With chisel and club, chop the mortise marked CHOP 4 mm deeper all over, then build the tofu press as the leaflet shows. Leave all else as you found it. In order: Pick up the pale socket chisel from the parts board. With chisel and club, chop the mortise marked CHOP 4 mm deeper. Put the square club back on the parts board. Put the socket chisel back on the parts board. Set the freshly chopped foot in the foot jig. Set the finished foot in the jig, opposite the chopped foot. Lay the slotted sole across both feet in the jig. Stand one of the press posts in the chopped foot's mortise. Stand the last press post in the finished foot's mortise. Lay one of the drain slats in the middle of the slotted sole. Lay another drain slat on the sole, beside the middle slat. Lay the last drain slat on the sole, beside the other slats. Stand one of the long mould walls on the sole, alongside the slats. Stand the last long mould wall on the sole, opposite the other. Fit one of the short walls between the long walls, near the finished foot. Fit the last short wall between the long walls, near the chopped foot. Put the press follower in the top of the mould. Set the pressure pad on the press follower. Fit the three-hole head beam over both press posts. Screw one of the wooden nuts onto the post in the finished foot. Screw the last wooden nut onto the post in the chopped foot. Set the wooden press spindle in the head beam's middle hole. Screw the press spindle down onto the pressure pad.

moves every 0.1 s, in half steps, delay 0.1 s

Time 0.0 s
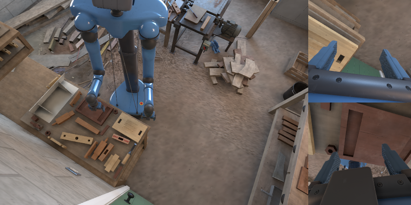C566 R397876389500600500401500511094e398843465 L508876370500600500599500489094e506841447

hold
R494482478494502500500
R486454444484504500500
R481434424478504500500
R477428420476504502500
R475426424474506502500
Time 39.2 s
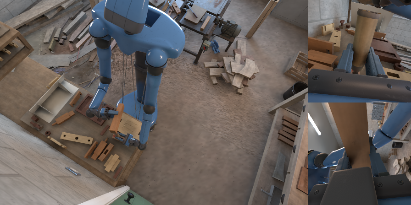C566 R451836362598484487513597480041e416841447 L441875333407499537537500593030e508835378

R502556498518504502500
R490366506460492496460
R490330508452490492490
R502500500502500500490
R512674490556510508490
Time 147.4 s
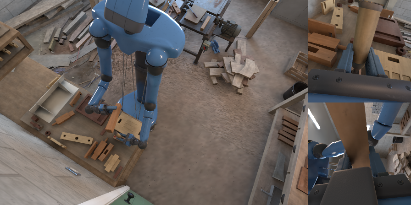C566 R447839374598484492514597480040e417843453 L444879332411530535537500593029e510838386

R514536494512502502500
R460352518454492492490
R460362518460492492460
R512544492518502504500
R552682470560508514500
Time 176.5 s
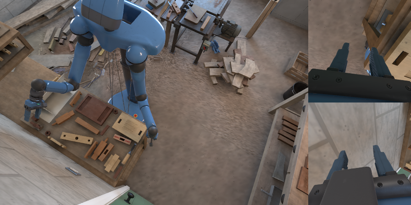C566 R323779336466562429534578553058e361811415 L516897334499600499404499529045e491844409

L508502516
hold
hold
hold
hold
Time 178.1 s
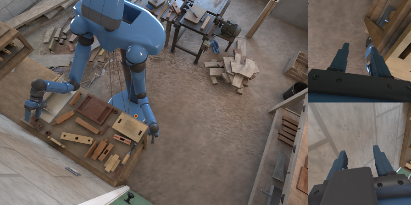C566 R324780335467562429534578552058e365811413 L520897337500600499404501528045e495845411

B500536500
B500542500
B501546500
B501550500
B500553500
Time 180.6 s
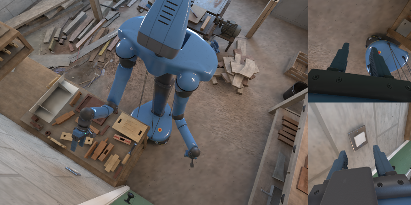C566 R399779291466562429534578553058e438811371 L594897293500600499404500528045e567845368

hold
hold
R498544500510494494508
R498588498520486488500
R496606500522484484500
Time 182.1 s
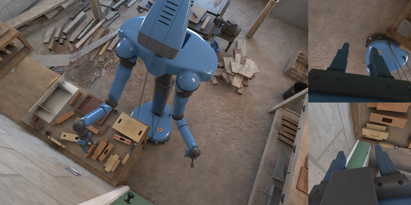C566 R403842301517588456534536587066e435824387 L594897293500600499404500528045e567845368

R528586544510490472500
R532584546508490472500
R534582548506492470500
R536580550506494468500
R540576552506494468500
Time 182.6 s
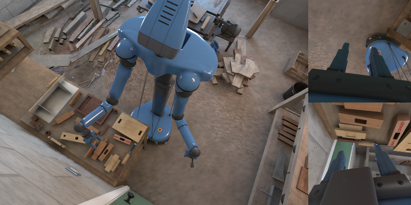C566 R410864313542584466534521592066e436828394 L594897293500600499404500528045e567845368

R542570554504494466500
R546566556502496466500
R548560556500500466500
R548556554498502464500
R548550554498502464500
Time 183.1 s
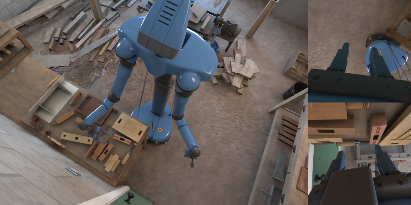C566 R424885329570565470535506593066e438834404 L594897293500600499404500528045e567845368

R546542548498504468500
R528524528498504482500
R510508510500500494500
hold
hold
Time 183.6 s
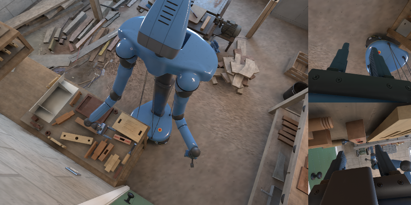C566 R431892337580550467538500593066e440836407 L594897293500600499404500528045e567845368

R516512492
R532524484
R532530486500498500500
R520530492
R508530496
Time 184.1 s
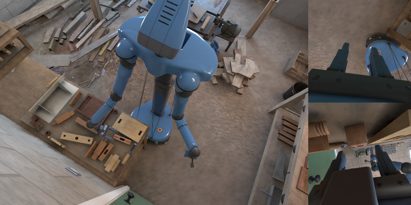C566 R436896335581550468537500593066e441836405 L594897293500600499404500528045e567845368

R502528498
R498518500
hold
hold
R502498500500500500460
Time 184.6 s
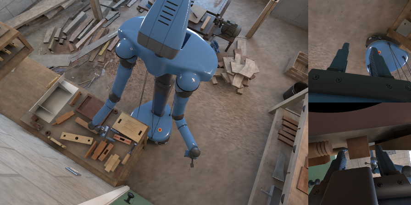C566 R437902334581550468536500593066e439834403 L594897293500600499404500528045e567845368

R502498500500500500460
R500500500500500500460
hold
R500500500500500500460
R500498500500500500460
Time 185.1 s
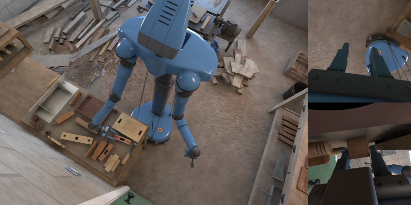C566 R437902334581550468536500593039e439834403 L594897293500600499404500528045e567845368

hold
R500488500
R500476500
R500462500500500500500
R500452502
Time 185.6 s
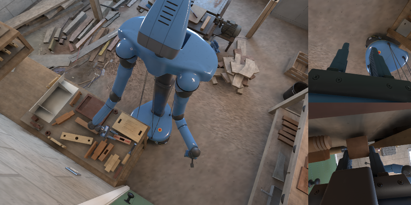C566 R437900334580550468536500593039e440835404 L594897293500600499404500528045e567845368

R502466502
hold
R500498500
hold
hold
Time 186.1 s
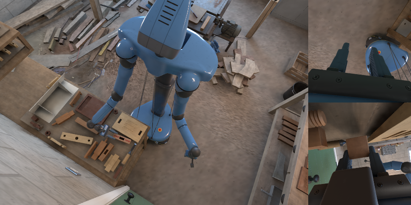C566 R437893334580550469536500593039e443837407 L594897293500600499404500528045e567845368

hold
R500494502490506492500
R498488504480514486500
R494486506476518484500
R492486506476518484500
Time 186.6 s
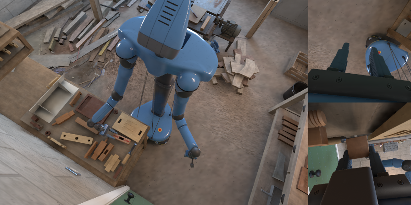C566 R437892335581544461541504591039e443838409 L594897292500600499404500528045e567845368

R492486508476516486500
R490484508476518486500
R488484508478520486500
R486484508478520488500
R484482510478520490500
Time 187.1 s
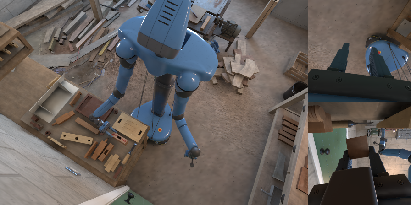C566 R434888337576520438560518578039e446841417 L594897293500600499404500528045e567845368

R482482510478520490500
R482484512478522490500
R480484512480522490500
R488488508488512494500
R496494502496504498500
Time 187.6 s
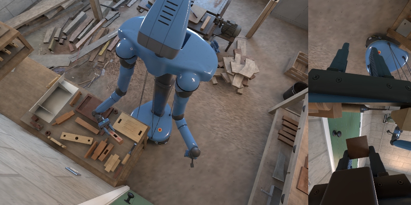C566 R429884340563501422575525561039e450842422 L594897293500600499404500528045e567845368

hold
R502500500
R500500500494500504500
R494498494474500530500
R486496488454500556500
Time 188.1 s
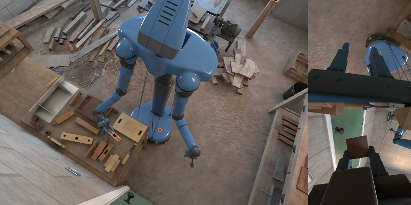C566 R428884339562500422574531559039e449842422 L594897293500600499404500528045e567845368

R482494486446500568500
R484492488444500570500
R488488490444500570500
R490486494444500568500
R494484496444500568500
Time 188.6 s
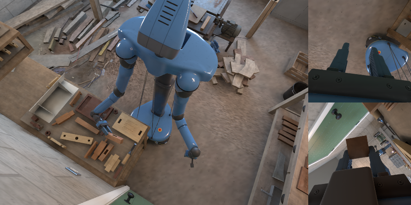C566 R424882336563500422532591526039e445841419 L594897293500600499404500528045e567845368

R496480498444500570500
R500478500444502570500
R504476504442502568500
R508474506442500568500
R510474508444500570500
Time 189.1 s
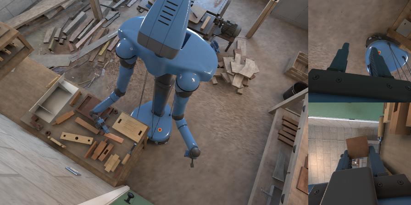C566 R424877336562500422468591474039e449842421 L594897293500600499404500528045e567845368

R514480510444500570500
R516482512444500570500
R518484514444500568500
R516486516446500564500
R510492510466500540500
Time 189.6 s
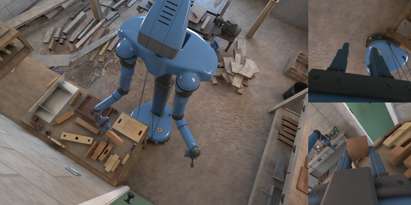C566 R428872339562500422425529440039e455844426 L594897293500600499404500528045e567845368

R504498502492500508500
R492502494522498470500
R484508488544498442500
R482512486554500432500
R484514486556500430500
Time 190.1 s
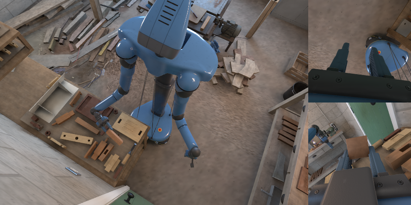C566 R427872339563499422429541443039e453843424 L594897293500600499404500528045e567845368

R488518490554500430500
R490520492554500430500
R492520494556500430500
R494522496556500430500
R498520500554500430500
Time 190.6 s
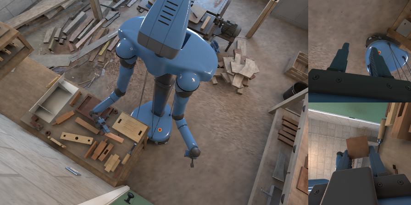C566 R424878336563500422484598487039e446841419 L594897293500600499404500528045e567845368

R502516502556500430500
R506514506556500430500
R510512508556500430500
R514510510554500430500
R516506512554500430500
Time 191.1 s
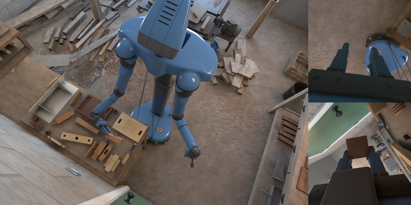C566 R425883337562500422547580538039e446841420 L594897293500600499404500528045e567845368

R518504514556500428500
R516500514552500432500
R512500510530500458500
hold
R500498500
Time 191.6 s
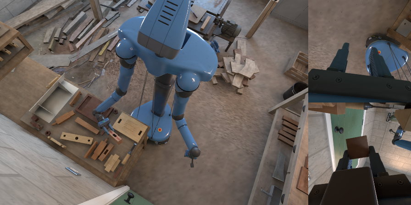C566 R429884340562500422576526560039e450842422 L594897293500600499404500528045e567845368

hold
hold
R500498500500500498500
R482500512504506498500
R448506530508520500500
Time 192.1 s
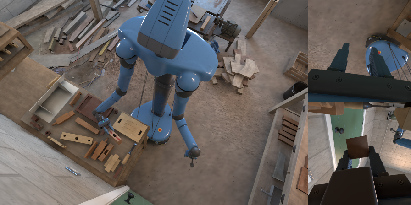C566 R427884340561501421577525559039e450842423 L594897293500600499404500528045e567845368

R424510545512530500500
R420508553512532500500
R420506559512532500500
R422504563512534498500
R424504567514532498500
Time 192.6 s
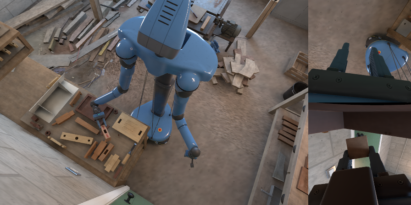C566 R408886353538510408590520539039e453844429 L594897293500600499404500528045e567845368

R427502574512532498500
R431500578512532496500
R435502582512532496500
R439500584512530496500
R443498588512530496500
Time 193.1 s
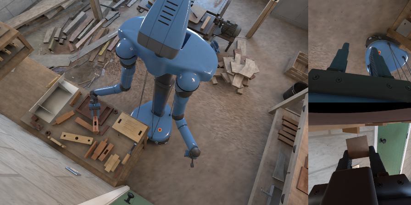C566 R387887377507523403599513510039e457845435 L594897293500600499404500528045e567845368

R449500590512532496500
R453500592512532494500
R457500592512532492500
R459500590512532492500
R461502588510532492500
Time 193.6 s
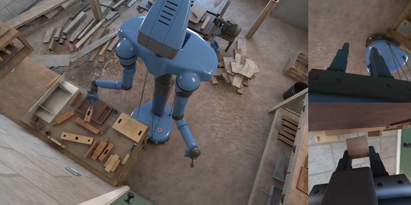C566 R376887399483534408598508485039e460845437 L594897293500600499404500528045e567845368

R463504586510532490500
R465504582512532488500
R467504580512532488500
R472510570510528490500
R478522552506520492500
